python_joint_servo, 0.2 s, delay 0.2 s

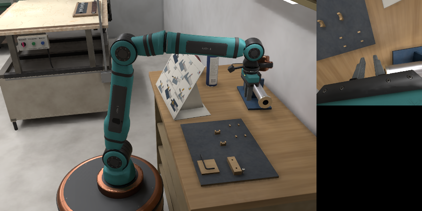R joints 16 4 90 1 86 -11, 680 -177 149, 1 1 -100, 9 100 1, 24. Base. Camera 94 -1432 863, 12 86 -49, 99 -15 -3
arm.servo_j([0.282, 0.075, 1.566, 0.010, 1.494, -0.194])
arm.gripper.move(0.024)
base.move(0.000, 0.000, 0.000)

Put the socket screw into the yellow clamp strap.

arm.servo_j([0.455, 0.075, 1.595, -0.002, 1.471, -0.382])
